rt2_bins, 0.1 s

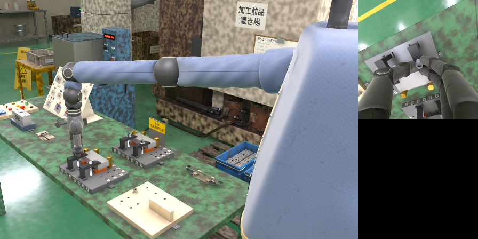R 1026 -291 87, -1 0 -100, 71 -71 -1, 9, tips 0 -17 176, 15 13 178, -15 16 179. Base. Camera 49 773 825, 38 -84 -38, -90 -42 4

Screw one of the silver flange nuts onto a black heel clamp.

0 128 129 129 128 127 128 223 128 128 128 128 128 128 128 128 128 128 128 128
